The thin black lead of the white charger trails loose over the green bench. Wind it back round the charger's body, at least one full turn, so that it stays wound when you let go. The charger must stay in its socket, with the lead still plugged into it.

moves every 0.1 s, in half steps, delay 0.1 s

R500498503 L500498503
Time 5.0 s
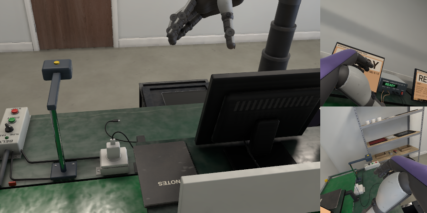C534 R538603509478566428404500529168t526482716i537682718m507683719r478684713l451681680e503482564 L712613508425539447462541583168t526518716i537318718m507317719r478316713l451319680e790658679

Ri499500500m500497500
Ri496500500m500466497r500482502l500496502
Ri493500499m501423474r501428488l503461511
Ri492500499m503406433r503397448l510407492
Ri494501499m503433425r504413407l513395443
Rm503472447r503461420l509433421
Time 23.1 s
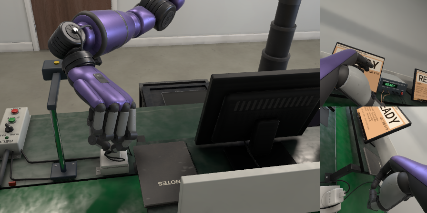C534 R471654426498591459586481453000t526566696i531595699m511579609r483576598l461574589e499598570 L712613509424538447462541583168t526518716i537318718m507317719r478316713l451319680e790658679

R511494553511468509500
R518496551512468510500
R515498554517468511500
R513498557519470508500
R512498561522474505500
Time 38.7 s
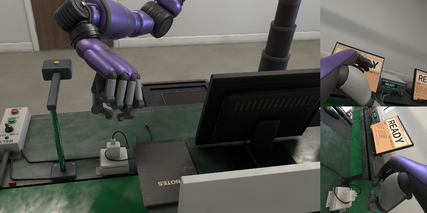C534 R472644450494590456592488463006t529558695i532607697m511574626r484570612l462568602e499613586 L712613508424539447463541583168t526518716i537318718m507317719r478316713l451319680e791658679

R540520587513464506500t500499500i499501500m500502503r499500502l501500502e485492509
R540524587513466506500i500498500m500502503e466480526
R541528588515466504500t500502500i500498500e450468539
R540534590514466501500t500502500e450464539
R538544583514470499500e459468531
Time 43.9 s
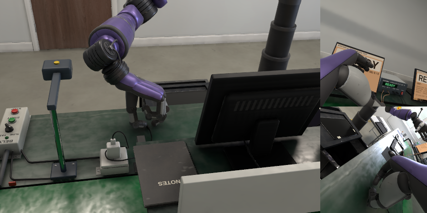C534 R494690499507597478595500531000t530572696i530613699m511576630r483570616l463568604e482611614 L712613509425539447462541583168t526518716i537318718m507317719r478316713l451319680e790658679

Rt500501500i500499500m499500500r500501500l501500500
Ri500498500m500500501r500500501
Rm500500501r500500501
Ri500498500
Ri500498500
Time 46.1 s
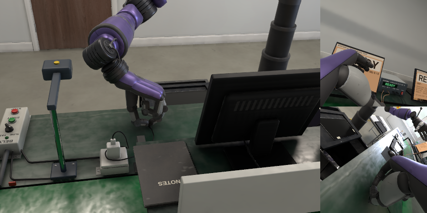C534 R493688500506597478596500527000t530580694i531605697m511577611r483572599l462572590e481610616 L712613508424539447462541583168t526518716i537318718m507317719r478316713l451319680e790658679

R468464526498528499500m500502499r499503499l500501499
R461464525497530497500
R455468523497532497500r499503499
R453476519498534496500e504510524
R453480513498532493500e509514515
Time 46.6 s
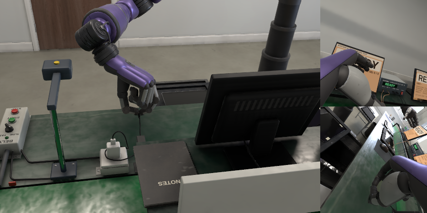C534 R483679505500597474600500500000t529580694i531605697m511579610r482575598l461573589e478610630 L712613508424539447463541583168t526518716i537318718m507317719r478316713l451319680e791658678

R454484509497532495500e508514512
R455486504495532496500
R456488500494534498500
R457490496494534498500
R459492490491532498500
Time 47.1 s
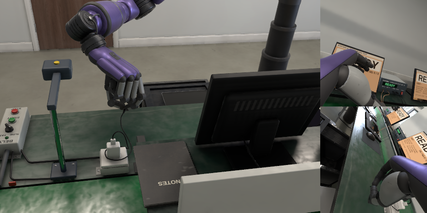C534 R468675505497595470593492465000t529580694i531605697m511579610r482575598l461573589e481616643 L712613509424539447463541583168t526518716i537318718m507317719r478316713l451319680e791658679

R460492485490532497500
R464494481488532498500
R468494476488532498500
R473496473487532497500
R473496470484532497500e535540492
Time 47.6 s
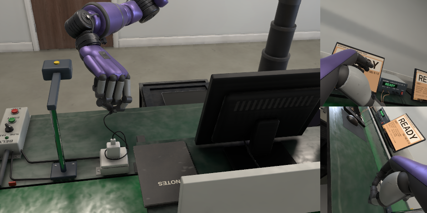C534 R459673499492593465580485442000t529580694i531605697m511579610r482575598l461573589e485621647 L712613509425539447463541583168t526518716i537318718m507317719r478316713l451319680e790658679

R476498470483532496500
R479498469483530496500
R483498473484524497500
R490498481487518500500
R495498491492510501500
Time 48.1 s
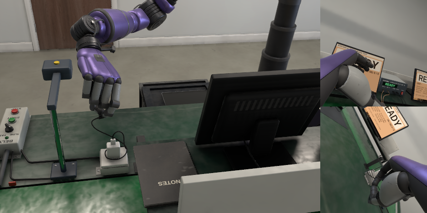C534 R452672491487589456561472425000t529580694i531605697m511579610r482575598l461573589e494630648 L712613508425539447462541583168t526518716i537318718m507317719r478316713l451319680e790658678

R500498497
hold
hold
R500498500499502502500
hold
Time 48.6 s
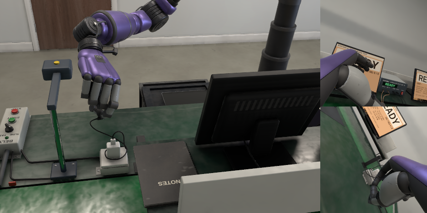C534 R452672489484588454558471424000t529580694i531605697m511579610r482575598l461573589e496632649 L712613508425539447462541583168t526518716i537318718m507317719r478316713l451319680e790658678

R500498497497504500500
R497500487494508498500
R494502469490516497500
R491502451485524496500
R493504437481530495500
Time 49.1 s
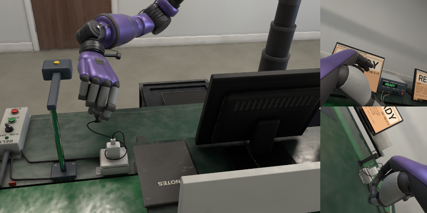C534 R450673484482586452551466421000t529580694i531605697m511579610r482575598l461573589e499635648 L712613509425539447462541583168t526518716i537318718m507317719r478316713l451319680e790658678

R494504425477532497500e569548438
R501508418477530499500
R507510413476528501500
R510510410482522503500
R511506408493512505500
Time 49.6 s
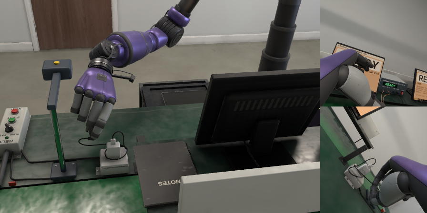C534 R449675461473578443527450418000t529580694i531605697m511579610r482575598l461573589e515645634 L712613509425539447462541583168t526518716i537318718m507317719r478316713l451319680e790658679

R510498410503502505500
R506496417516498506500
R504494436519496505500t504523488i505476488
R502490457515494504500
R499492479509496502500
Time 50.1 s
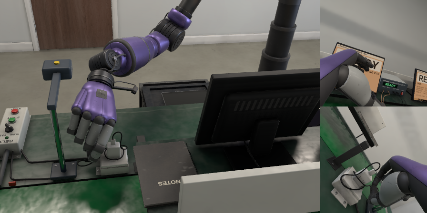C534 R451677439470583453528461412000t531579695i533604697m511579610r482576598l461573589e515640610 L713613508425539447462541583168t526518716i537318718m507317719r478316713l451319680e790658679

R498494493
hold
hold
hold
R501498498500500500500
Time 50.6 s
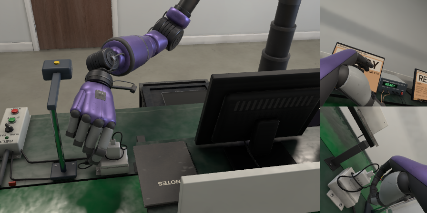C534 R451676437470584455529463412000t532580695i534604698m511579610r482576598l461573589e513637606 L712613508425539447462541583168t526518716i537318718m507317719r478316713l451319680e790658679

R502500494503498500500
R502500491
R501500493503498500500
R502500491503498500500
R500500490503500500500
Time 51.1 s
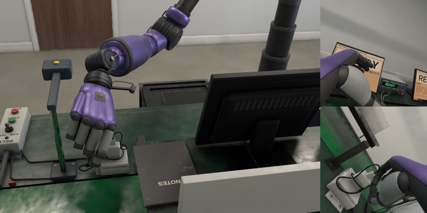C534 R452677435471585456531465412000t532580695i534604698m511579610r482576598l461573589e512635604 L712613509425539447462541583168t526518716i537318718m507317719r478316713l451319680e790658679

R502500491504500498500
R503500490504498498500
R503500490503498500500
R502500491503500500500
R504500493503500500500
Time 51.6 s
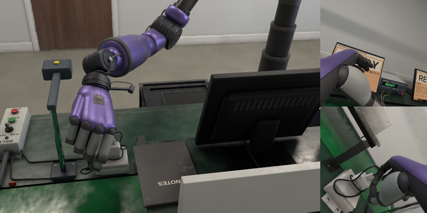C534 R452678432473587460532469411000t531580695i534604698m511579610r482576598l461573589e510632599 L712613509425539447462541583168t526518716i537318718m507317719r478316713l451319680e790658679

R502500491503498500500
R502500491503498500500
R502500491
R505502491503498500500
R505500491503498500500
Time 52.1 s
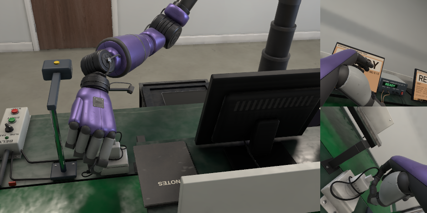C534 R453678430474589462534471410000t531580695i534604698m511579610r482576598l461573589e509629595 L712613509425539447462541583168t526518716i537318718m507317719r478316713l451319680e790658679

R503498490503500500500
R502500491503500500500
R500500490503498500500
R500500490503498500500
R503502490503500500500
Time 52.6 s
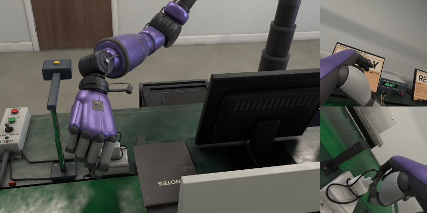C534 R454679427475590465536475410000t531580695i534604698m511579610r482576598l461573589e509626591 L712613509425539447462541583168t526518716i537318718m507317719r478316713l451319680e790658679

R505500491501500498500
R503500490503500500500
R500498503500500500500
hold
hold
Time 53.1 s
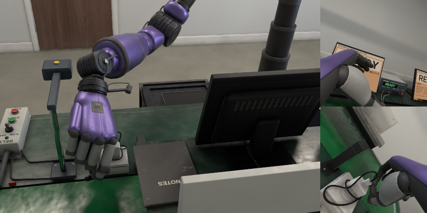C534 R454679427476591467537477410000t532579695i534604698m511579610r482576598l461573589e508624588 L712613508425539447462541583168t526518716i537318718m507317719r478316713l451319680e790658679

R500500500
hold
L500498503
R500498500500500500500
R504500498509494502500
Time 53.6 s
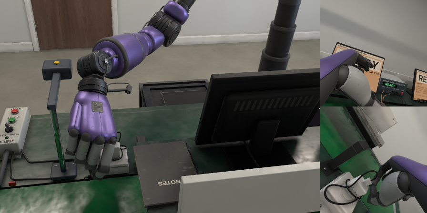C534 R454679426476591466537476410000t532579695i534604698m511579610r482576598l461573589e508624588 L713613509425539447462541583168t526518716i537318718m507317719r478316713l451319680e790658679

R511504496518486507500
R514504496522480508500
R514506499522476508500
R512510502519474508500
R512514505515472507500
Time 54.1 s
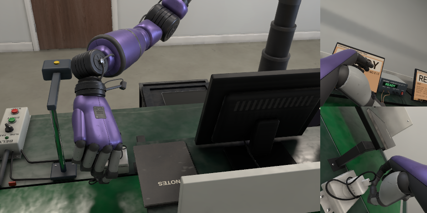C534 R457682426474594479556497417000t532579695i534604698m511579610r482576598l461573589e505610575 L713613509425539447462541583168t526518716i537318718m507317719r478316713l451319680e790658679

R509516508509474505500
R507514511505480504500
R505508509502488501500
R503502505
hold
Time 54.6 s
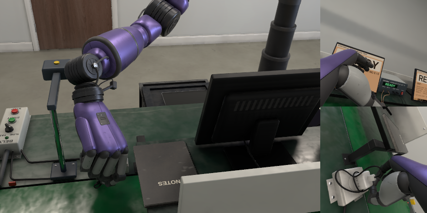C534 R459686427473594480569504428000t531580695i534604698m511579610r482576598l461573589e505604569 L713613509425539447462541583168t526518716i537318718m507317719r478316713l451319680e790658679

hold
Rt501520488m500500501r500499500
Rt500505495i500486493m500498507r500496504l502497504
Rt498486501i498497498m500501512r500496514l502496510
Rt498478503i498503500m500498516r500498510l501497509
Rt499479503i498506501m500499513r500499506l500499506
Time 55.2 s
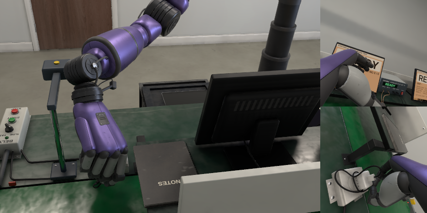C534 R459686427474594480569503427000t530575694i532601697m511578617r482572604l462570594e505604569 L713613508425539447462541583168t526518716i537318718m507317719r478316713l451319680e790658679

Rt499488500m500498507r500500504l500500503
Rt500498499m499500503l501500503
Rr500500504l501500503
Rr500500503l501500503
R502498504501500498500r500499503
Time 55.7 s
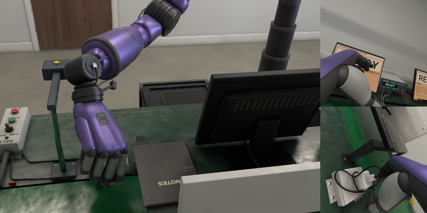C534 R459686427474594480569504427008t529557696i531607698m511576630r482571613l462569602e505604569 L713613508425539447462541583168t526518716i537318718m507317719r478316713l451319680e790658679

R502496504l501499502
Rt500500499
R499490504
R499480502497502500500i500499500
R499464494496504499500
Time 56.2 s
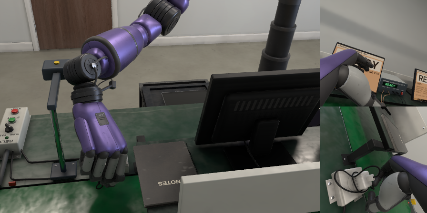C534 R459685427474595481569504428008t529558696i531607698m511576630r483570616l463568605e505602568 L713613509425539447462541583168t526518716i537318718m507317719r478316713l451319680e790658679

R498448490494506495500
R496432489492506494500
R498420493489506491500e504484483
R502416504486508489500e503502500
R509416518485508487500e499518517
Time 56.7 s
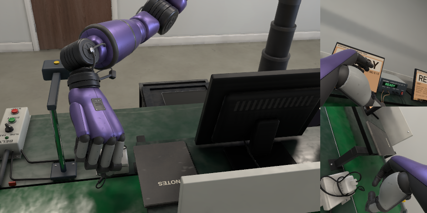C534 R458668423478594474564494424008t529557695i531607698m511576630r483570616l463568605e502605573 L713613508424539447463541583168t526518716i537318718m507317719r478316713l451319680e791658679

R513422531485508487500e497530532
R517428542483506486500e499536538
R519434549483506483500e505540541
R520442561484506482500e511542543
R522454570486506483500m499500500e516546547
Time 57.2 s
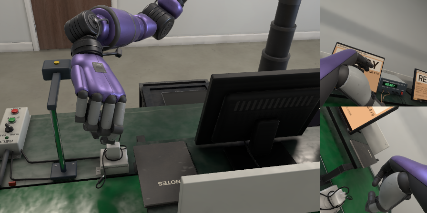C534 R463646433486590458556472422008t529557695i531607698m511576630r483570616l463568605e501621593 L712613508424539447463541583168t526518716i537318718m507317719r478316713l451319680e791658678

R523470579490508484500i501500500e519548552
R524486587494508485500e522548555
R522496593497508487500e525546557
R518500598500510487500e528542557
R514500600500510487500
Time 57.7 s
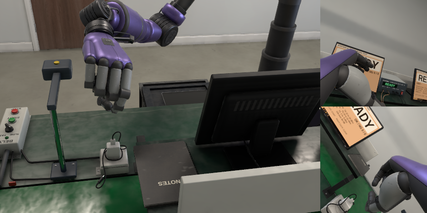C534 R469638456491585448544457421008t529558695i532607698m510576630r483570616l463568605e510638617 L712613508424539447463541583168t526518716i537318718m507317719r478316713l451319680e791658678

R510500594502508488500
R508502582503508490500
R505504566504506493500
R505504548504504495500
R503502528505502497500
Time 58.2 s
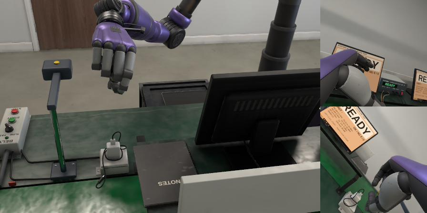C534 R471638477492584446533451419008t529557695i532607698m510576630r483570616l463568605e517646632 L713613509424539447463541583168t526518716i537318718m507317719r478316713l451319680e791658678

R503502513
hold
hold
hold
hold
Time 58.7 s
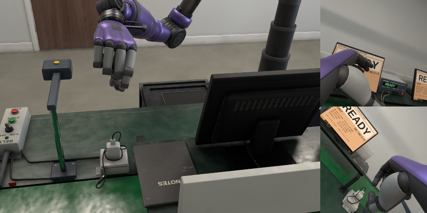C534 R471639481492585448532453418008t529557695i532607698m510576630r483570616l463568605e518647635 L713613509425539447462541583168t526518716i537318718m507317719r478316713l451319680e791658679

hold
hold
hold
hold
hold
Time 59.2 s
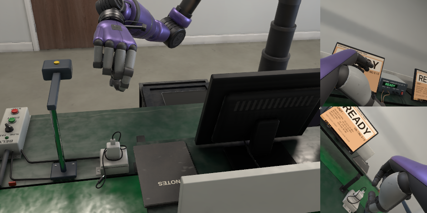C534 R471639481492585448532453418008t529557695i532607698m510576630r483570616l463568605e517647635 L713613509425539447462541583168t526518716i537318718m507317719r478316713l451319680e790658679

hold
hold
hold
hold
hold
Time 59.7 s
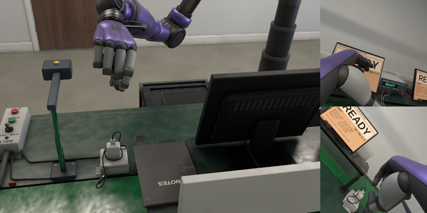C534 R471639481492585448532453418008t529557695i532607698m510576630r483570616l463568605e517647635 L713613509425539447462541583168t526518716i537318718m507317719r478316713l451319680e790658679

done
